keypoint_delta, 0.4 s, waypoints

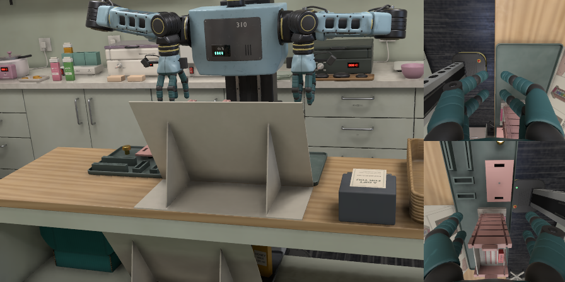R -140 362 1601, 1 100 0, 31 0 95, 103, tips 18 -60 131, 19 60 131, -19 60 131, -19 -60 131. L 245 379 1562, 0 100 0, -31 0 -95, 19, tips 19 18 131, 19 -18 131, -19 -17 131, -19 17 131. Base. Camera 555, -2 30 95, 100 7 0

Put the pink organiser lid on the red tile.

R441644537496501495497501504t500500500i500501500r500499500 L500500500499500496501500504t500500500i500500500m500500500r500500500 B500500500
